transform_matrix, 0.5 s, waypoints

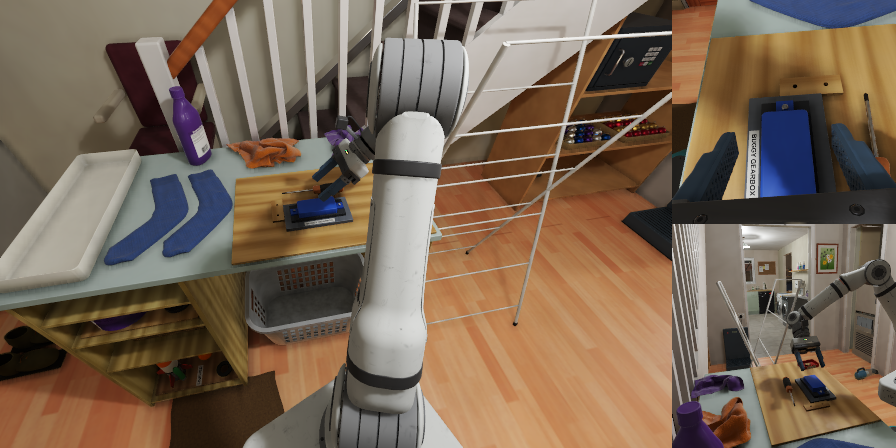R 525 -186 104, 25 72 -65, 95 -33 -1, 73. Camera -7 106 567, 60 -38 -70, -53 -85 0
matrix: 0.216 0.945 0.245 0.525 0.611 -0.327 0.721 -0.186 0.761 -0.006 -0.648 0.104; gripper: 0.073

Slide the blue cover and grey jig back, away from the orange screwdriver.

matrix: 0.220 0.942 0.253 0.529 0.598 -0.335 0.728 -0.176 0.771 -0.009 -0.637 0.066; gripper: 0.069
